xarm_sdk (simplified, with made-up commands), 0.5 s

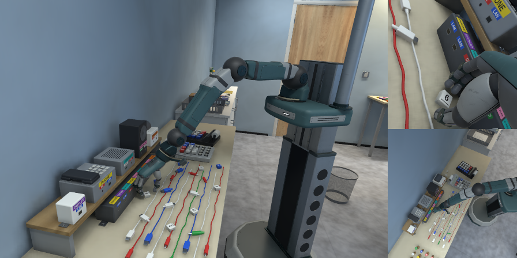R 751 126 827, 5 -5 -100, 97 23 4, 37, tips 15 19 124, 24 72 126, 7 70 125. Base. Camera 847 963 1373, -29 -90 -32, -96 29 5
arm.set_servo_cartesian([751.4, 125.8, 826.9, 177.7, 3.2, 103.1])
arm.set_gripper_position(327)
arm.move_thumb(15.0, 19.5, 124.4)
arm.move_index(23.5, 72.4, 125.7)
arm.move_middle(7.1, 70.5, 125.0)
base.move(0.0, 0.0, 0.0)

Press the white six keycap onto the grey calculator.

arm.set_servo_cartesian([757.2, 121.3, 814.7, 178.3, 2.9, 102.5])
arm.set_gripper_position(176)
arm.move_thumb(15.2, 27.7, 124.4)
arm.move_index(23.5, 61.0, 125.8)
arm.move_middle(6.2, 60.5, 125.8)
base.move(-0.1, 0.0, 0.0)
